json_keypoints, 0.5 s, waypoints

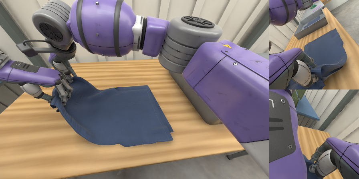R 549 210 926, 0 0 -100, 67 74 0, 2, tips 17 39 124, 23 55 125, 5 56 124, -13 51 122. L 430 197 924, 0 1 -100, -31 95 1, 0, tips 15 -42 123, 26 -54 125, 4 -56 125, -13 -53 122. Base. Head -9 43. Camera 210 -12 1151, 72 -11 -68, -15 -99 0
{"right": {"points": [548.6, 209.3, 1046.0, 541.4, 201.5, 926.0, 556.2, 218.0, 926.1], "thumb": [16.6, 38.5, 123.6], "index": [22.6, 55.1, 125.0], "middle": [4.8, 56.2, 124.3], "ring": [-12.7, 51.4, 122.0]}, "left": {"points": [430.0, 196.0, 1043.7, 426.8, 206.7, 923.8, 432.9, 187.7, 923.6], "thumb": [14.8, -42.4, 122.7], "index": [25.8, -53.8, 125.0], "middle": [4.2, -55.8, 125.4], "ring": [-12.9, -52.7, 122.1]}, "base": [0.0, 0.0, 0.000], "head": [-0.151, 0.752]}

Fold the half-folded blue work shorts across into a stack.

{"right": {"points": [550.6, 168.4, 1076.2, 543.5, 164.3, 956.0, 557.2, 179.0, 956.4], "thumb": [18.7, 68.1, 109.2], "index": [19.7, 39.0, 117.8], "middle": [4.5, 48.8, 121.2], "ring": [-12.5, 51.2, 121.6]}, "left": {"points": [433.8, 154.1, 1073.4, 429.7, 167.1, 953.7, 435.9, 148.1, 953.1], "thumb": [18.8, -70.4, 108.6], "index": [20.1, -37.9, 117.8], "middle": [4.8, -46.4, 121.2], "ring": [-12.9, -49.6, 121.1]}, "head": [-0.154, 0.752]}
